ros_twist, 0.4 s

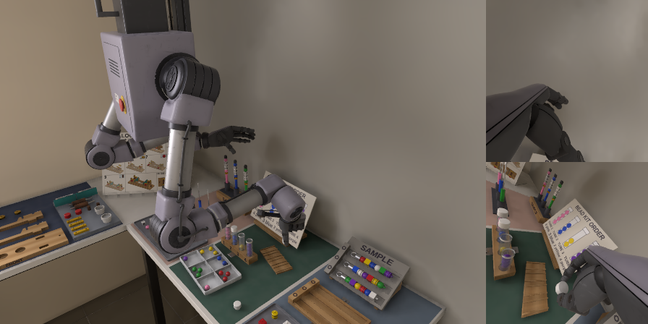R 315 -220 876, 0 0 -100, 68 73 0, 7, tips 14 30 124, 22 61 125, 5 44 64, -12 42 57, -27 39 52. L 344 107 1104, 40 -89 -22, -88 -30 -37, 96, tips 15 12 123, 26 -105 124, 5 -106 125, -16 -106 121, -40 -102 103. Base. Camera -242 -956 1560, 44 80 -41, 87 -49 -3

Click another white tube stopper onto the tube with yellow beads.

right_twist: {linear: {x: -0.057, y: -0.004, z: 0.027}, angular: {x: 0.00, y: 0.00, z: 0.26}}
right_gripper: {position: 0.000}
right_thumb: {thumb_x: 0.000, thumb_y: 0.000, thumb_z: 0.000}
right_index: {index_x: 0.000, index_y: 0.000, index_z: 0.000}
right_middle: {middle_x: 0.000, middle_y: 0.000, middle_z: 0.000}
right_ring: {ring_x: 0.000, ring_y: 0.000, ring_z: 0.000}
right_little: {little_x: 0.000, little_y: 0.000, little_z: 0.000}
left_twist: {linear: {x: 0.000, y: 0.000, z: 0.000}, angular: {x: 0.00, y: 0.00, z: 0.00}}
left_gripper: {position: 0.096}
left_thumb: {thumb_x: 0.000, thumb_y: 0.000, thumb_z: 0.000}
left_index: {index_x: 0.000, index_y: 0.000, index_z: 0.000}
left_middle: {middle_x: 0.000, middle_y: 0.000, middle_z: 0.000}
left_ring: {ring_x: 0.000, ring_y: 0.000, ring_z: 0.000}
left_little: {little_x: 0.000, little_y: 0.000, little_z: 0.000}
cmd_vel: {linear: {x: 0.000, y: 0.000}, angular: {z: 0.000}}
